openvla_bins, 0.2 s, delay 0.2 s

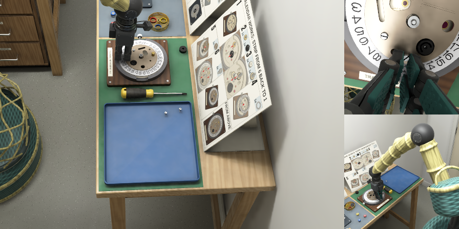R -162 -198 1689, -15 52 84, 2 85 -53, 8. Camera 1396, 7 -53 -85

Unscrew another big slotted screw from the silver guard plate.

131 131 126 134 85 57 0
